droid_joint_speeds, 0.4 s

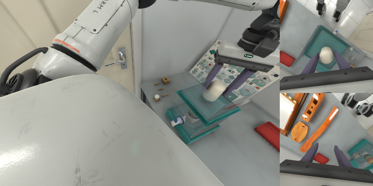R joints 111 64 -100 110 96 -85 29, 468 -298 258, 20 6 -98, -28 96 0, 67. L joints 120 20 -115 80 121 -83 81, 507 110 282, -1 1 -100, -49 87 1, 63. Torso joints 382. Base. Head 54 49. Camera 115 63 568, 38 53 -75, 81 -58 0

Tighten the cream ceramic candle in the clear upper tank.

[0.00, 0.00, 0.00, 0.00, 0.00, 0.00, 0.00, 0.47, 0.01, -0.01, -0.02, 0.00, 0.01, 0.00, 0.19, 0.57, 0.000, 0.000, 0.000, 0.000, 0.00, 0.00]
